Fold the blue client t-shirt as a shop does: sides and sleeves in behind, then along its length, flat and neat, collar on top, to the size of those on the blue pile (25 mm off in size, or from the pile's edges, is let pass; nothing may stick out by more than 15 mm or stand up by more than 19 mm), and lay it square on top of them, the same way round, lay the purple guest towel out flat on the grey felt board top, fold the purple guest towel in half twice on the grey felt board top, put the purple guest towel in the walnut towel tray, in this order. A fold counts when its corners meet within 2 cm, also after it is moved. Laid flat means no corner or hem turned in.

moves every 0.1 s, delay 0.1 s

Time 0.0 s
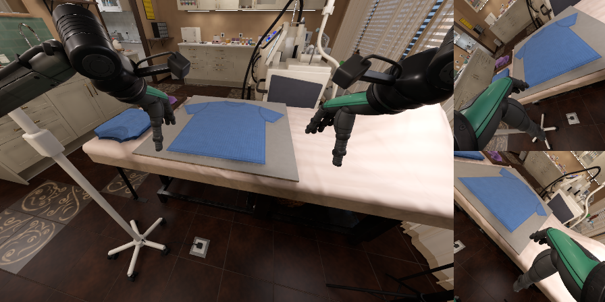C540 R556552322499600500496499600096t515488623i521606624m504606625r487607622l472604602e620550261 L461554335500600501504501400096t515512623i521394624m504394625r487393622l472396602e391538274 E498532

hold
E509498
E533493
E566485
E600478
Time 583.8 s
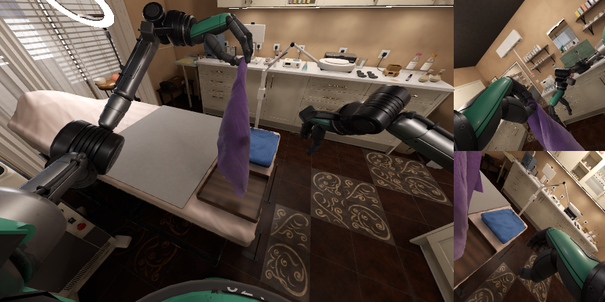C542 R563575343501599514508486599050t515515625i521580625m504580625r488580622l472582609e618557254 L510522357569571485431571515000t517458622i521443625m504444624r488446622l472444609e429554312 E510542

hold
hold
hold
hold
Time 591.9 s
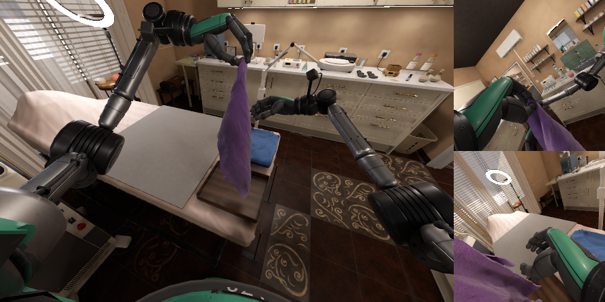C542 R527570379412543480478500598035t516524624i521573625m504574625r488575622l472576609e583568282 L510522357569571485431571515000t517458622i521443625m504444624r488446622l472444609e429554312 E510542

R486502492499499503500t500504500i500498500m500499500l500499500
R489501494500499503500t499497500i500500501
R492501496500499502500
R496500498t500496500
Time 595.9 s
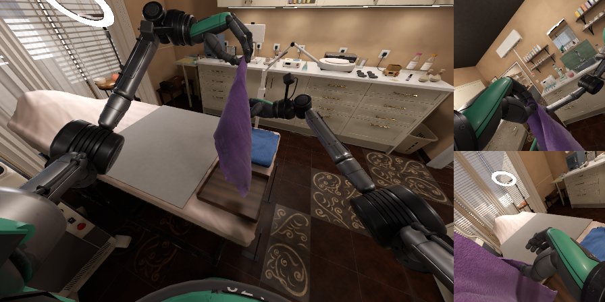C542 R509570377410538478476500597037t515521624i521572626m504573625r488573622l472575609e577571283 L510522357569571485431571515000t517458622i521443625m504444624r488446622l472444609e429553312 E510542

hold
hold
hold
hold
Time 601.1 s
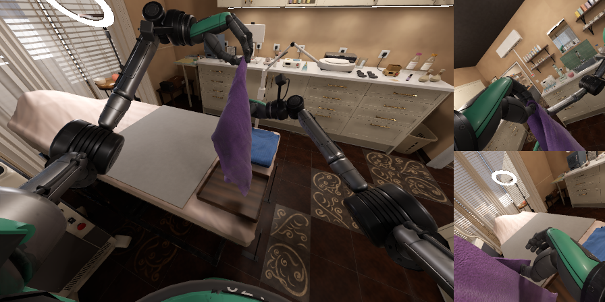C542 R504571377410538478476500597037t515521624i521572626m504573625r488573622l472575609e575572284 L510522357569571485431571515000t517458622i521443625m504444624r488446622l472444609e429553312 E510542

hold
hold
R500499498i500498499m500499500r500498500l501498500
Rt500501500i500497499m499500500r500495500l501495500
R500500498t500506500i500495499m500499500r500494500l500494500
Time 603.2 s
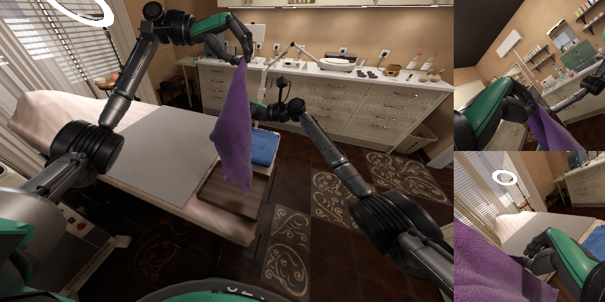C542 R504571374410538478476500597003t515536624i521554625m504554625r488554622l472557609e577574281 L510522357569571485431571515000t517458622i521443625m504444624r488446622l472444609e429553312 E510542

Ri500495500m500495500r500495499l500495500
Rt500504500i500495499m500495500l500496500
hold
Rt500505500
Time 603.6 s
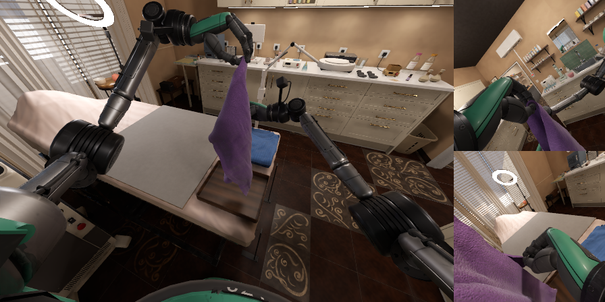C542 R504571373410538478476500597000t515539624i521550625m504548626r488547621l472550609e577574281 L510522357569571485431571515000t517458622i521443625m504444624r488446622l472444609e429553312 E510542

Rt500506500i500497499
Rt500507499
Rt500508499
Rt501508497i500496498m500498498
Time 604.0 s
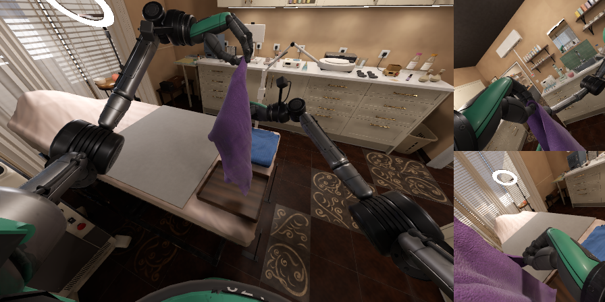C542 R504571373410538478476500597000t515540626i521550625m504547626r488547621l472549609e577574281 L510522357569571485431571515000t517458622i521443625m504444624r488446622l472444609e429553312 E510542

Rt501514495i499492497m500496498
Rt502519493i498488495m501495497
hold
hold
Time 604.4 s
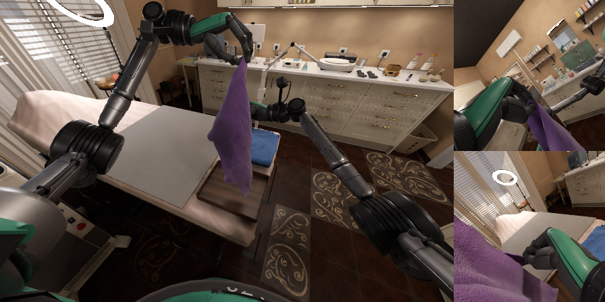C542 R504571373410538478476500597000t514543625i521551626m504547626r488547621l472549609e577574281 L510522357569571485431571515000t517458622i521443625m504444624r488446622l472444609e429553312 E510542

hold
Rm500495497
hold
R501499500
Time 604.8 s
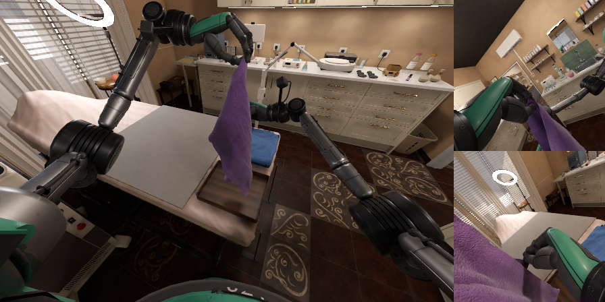C542 R504571373410538478476500597000t514543625i520551626m505548626r488547621l472549609e577574281 L510522357569571485431571515000t517458622i521443625m504444624r488446622l472444609e429553312 E510542

R503499502
R506498505t502515495i500489496m500496498
R509498508t502507497i500495498m500501499r500504501l500504500
R512497510t501500499i501503500m500505500r500506500l500505500
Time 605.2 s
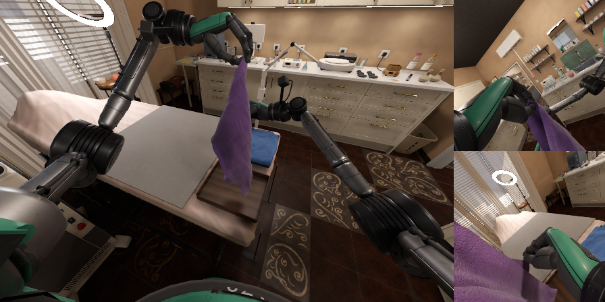C542 R505571375410538478476500597000t514543625i521551626m504548626r488547621l472550609e577574282 L510522357569571485431571515000t517458622i521443625m504444624r488446622l472444609e429553312 E510542

R515496511t501491499i500508500m500508499r500510500l500510500
R517496510t501498500i500504500m500505500r500504500l500504500
R517497507t500494500i500509500m500507500r500507500l500507500
R517496504t500498500i500503499m500503500r500503500l501503500 L500499499500501500500
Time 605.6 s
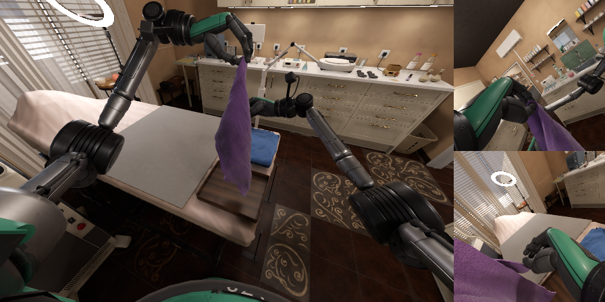C542 R512569379410538478476500597002t515538625i521555626m504555625r488556621l472558609e576570284 L510522357569571485431571515000t517458622i521443625m504444624r488446622l472444609e429553312 E510542

R518496501500499500500t500492500i500507500m500508500r500508500l500508500 L500499499500502500500
R519496499500498500500t500497500i500502500m500503500r500503500l500503500 L500499498500504500500
R521495496500496500500t500493500i500507500m500507500r500507500l500507500 L501499495500508500500
R523495494500494500500t500497500i500503500m500503500r500503500l500503500 L501498492500510500500
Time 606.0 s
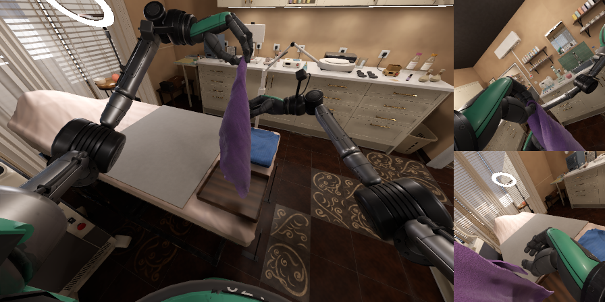C542 R519568379411538476474500597014t515532625i521562626m504561625r488562621l472564609e578568285 L510522356568571482432571518000t517458622i521443625m504444624r488446622l472444609e430553312 E510542

R524495493500494500500t500492500i500507500m500508500r500507500l500507500 L501497489500510500500
R522496493500494500500t500497500i500502500m500503500r500502500l500502500 L500496487500510500500t499492498
R518497492500494500500t500493500i500506500m500506500r500506500l500506500 L500496487500511500500
R514498491500494500500t500497500i500503500m500502500r500503500l500503500 L500497487500511500500r500501500
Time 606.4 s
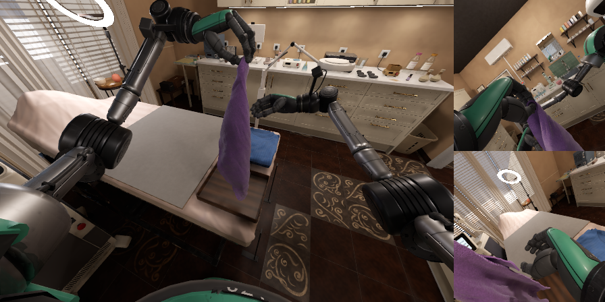C542 R528566376413538469466500594027t515526625i521567626m504568625r488568621l472570609e580565285 L510521351565571472435571528000t518458622i521443625m504444624r488446622l472444609e434551313 E510542

R511499490500495500500t500495500i500505500m500504500r500505500l500505500 L500498488500511500500t499492497i500507498m500502499l500501500
R509500489500495500500e508498497 L499498489500511500500
R507500486500495500500t500497500i500503500m500503500r500503500l500503500 L500497489500511500500r500501500
R505499484500496500500t500497500i500503500m500503500r500502500l500502500 L500498489500510500500
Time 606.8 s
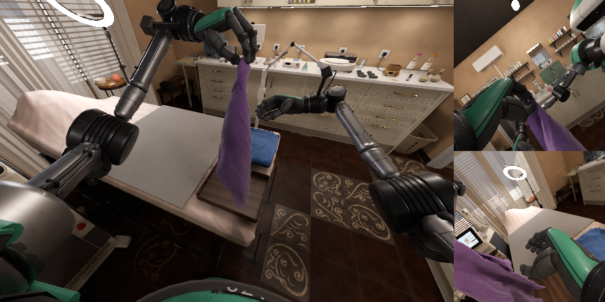C542 R533566372416538462459499591037t515521625i521573626m504572625r488574621l472576609e583563285 L510520346560570462441571538000t518457623i521443625m504444624r488447622l472445609e438549314 E510542

R503500483499496500500i500502500 L500498490500509500500
R501499485499496500500r500501500l501501500 L499499492500507501500
R499499489500497500500 L499499494500505501500
R499500493l500501500 L499499496500504500500
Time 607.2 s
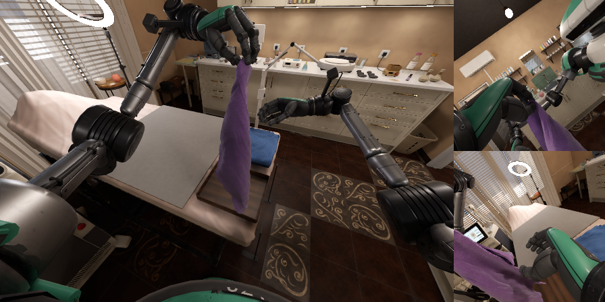C542 R534566365418538458454500589041t515519625i521575626m504575625r488575621l473577609e586566282 L510520342555571455445571545000t518457623i521443625m504444624r488448622l472445609e442547315 E510542

hold
hold
hold
hold
